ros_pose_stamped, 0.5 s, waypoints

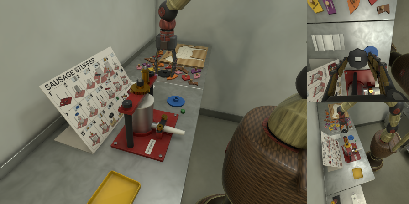R 604 -115 155, -2 1 -100, -96 -28 1, 70. Camera 185 618 560, 45 -68 -58, -83 -56 2
pose: {position: {x: 0.6035, y: -0.1153, z: 0.1554}, orientation: {x: -0.799, y: 0.601, z: 0.011, w: 0.001}}
gripper: {position: 0.0697}

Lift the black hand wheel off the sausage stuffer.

pose: {position: {x: 0.6161, y: -0.1789, z: 0.0483}, orientation: {x: -0.800, y: 0.601, z: 0.003, w: -0.002}}
gripper: {position: 0.0597}
